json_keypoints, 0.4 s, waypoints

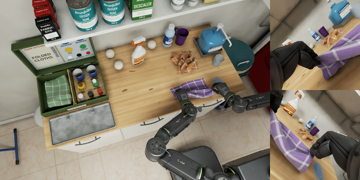R 542 -77 988, 47 6 -88, 87 10 48, 0, tips 13 30 104, 17 38 104, 5 39 105, -10 39 102, -23 40 92. L 580 128 970, 47 -7 -88, -87 13 -48, 0, tips 13 -28 104, 18 -40 105, 2 -39 106, -11 -38 102, -23 -40 92. Base. Camera 270 540 2077, 35 -12 -93, -30 -95 1
{"right": {"points": [485.5, -83.5, 1093.9, 533.6, -77.6, 983.7, 551.0, -75.5, 993.2], "thumb": [12.7, 30.4, 103.8], "index": [17.4, 38.1, 104.1], "middle": [5.3, 38.6, 105.5], "ring": [-10.3, 38.6, 102.2], "little": [-23.3, 39.6, 91.9]}, "left": {"points": [523.5, 135.4, 1075.6, 571.4, 128.8, 965.4, 588.8, 126.2, 974.9], "thumb": [12.6, -27.9, 104.2], "index": [17.9, -40.1, 104.8], "middle": [2.2, -39.3, 105.9], "ring": [-10.7, -37.8, 102.4], "little": [-23.0, -39.8, 91.7]}, "base": [0.0, 0.0, 0.000]}

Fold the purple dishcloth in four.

{"right": {"points": [453.1, -83.0, 1064.0, 502.8, -76.7, 954.5, 520.1, -74.6, 964.3], "thumb": [16.1, 54.4, 92.8], "index": [15.8, 24.7, 96.9], "middle": [3.9, 30.2, 100.4], "ring": [-10.2, 39.0, 102.5], "little": [-23.1, 40.2, 91.9]}, "left": {"points": [499.7, 136.2, 1055.7, 548.9, 129.1, 946.0, 566.2, 126.5, 955.8], "thumb": [16.1, -54.0, 92.4], "index": [15.5, -23.9, 96.4], "middle": [4.5, -30.6, 100.8], "little": [-23.6, -40.0, 91.7]}, "base": [0.0, -0.1, 0.000]}
